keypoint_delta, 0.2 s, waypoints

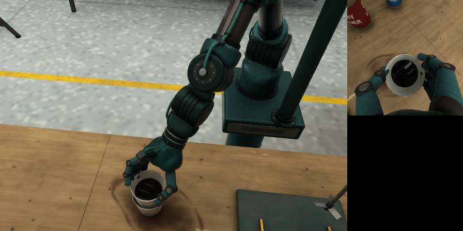R -61 652 346, -44 82 -38, -71 -6 71, 76, tips 0 -49 144, 35 35 146, 12 45 147, -12 46 147, -35 40 146. Camera 771, 1 74 67, 100 -1 0

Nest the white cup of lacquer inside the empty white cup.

R500509500489500510510502490t500515499i500500500m500489499r500488499l500494499
